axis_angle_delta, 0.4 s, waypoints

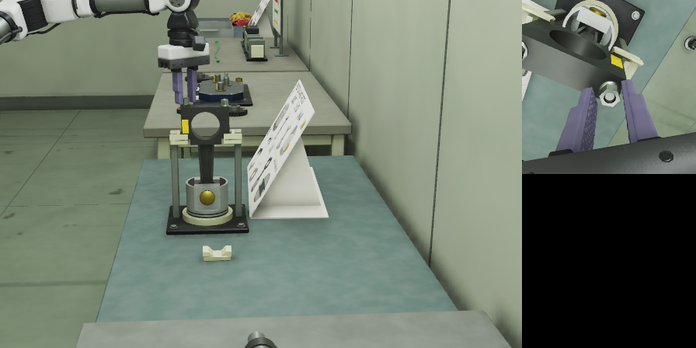R 721 251 302, 0 0 -100, -79 -62 0, 25. Base. Camera 778 -1414 641, 7 95 -30, 100 -7 0

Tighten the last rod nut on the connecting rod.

position: 0.0 -0.1 0.1; rotation: 0.00 0.00 1.00 55.0
